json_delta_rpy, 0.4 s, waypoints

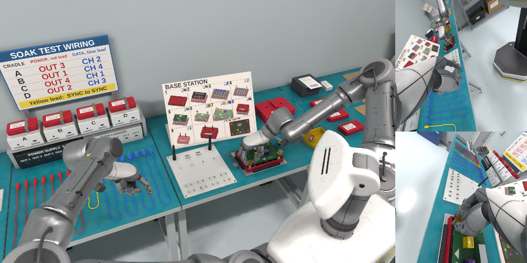R 553 -215 54, -1 0 -100, 52 85 -1, 14, tips 16 33 134, 26 63 136, 7 63 135, -11 46 61. L 512 322 231, 0 14 -99, -6 99 14, 0, tips 27 -85 102, 31 -119 131, 6 -44 70, -11 -41 63. Base. Camera -113 455 998, 65 -40 -65, -54 -84 -1

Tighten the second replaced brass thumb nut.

{"right": {"position": {"x": -1.2, "y": -1.2, "z": -0.4}, "rotation": {"roll": -0.1, "pitch": -0.2, "yaw": -17.8}, "grip": 0.00, "thumb": {"thumb_x": 1.0, "thumb_y": 12.9, "thumb_z": -2.9}, "index": {"index_x": -2.6, "index_y": -9.2, "index_z": -3.7}, "middle": {"middle_x": 0.0, "middle_y": -5.7, "middle_z": -2.0}, "ring": {"ring_x": 0.0, "ring_y": -0.5, "ring_z": 0.0}}, "left": {"position": {"x": -0.3, "y": -0.2, "z": -0.1}, "thumb": {"thumb_x": 0.1, "thumb_y": -0.2, "thumb_z": 0.4}, "index": {"index_x": 0.0, "index_y": -0.2, "index_z": -0.1}, "middle": {"middle_x": 0.7, "middle_y": 0.3, "middle_z": -0.7}, "ring": {"ring_x": 0.1, "ring_y": 0.8, "ring_z": 0.7}}, "base": {"forward": 0.0, "left": 0.1, "turn_left": 0.0}}
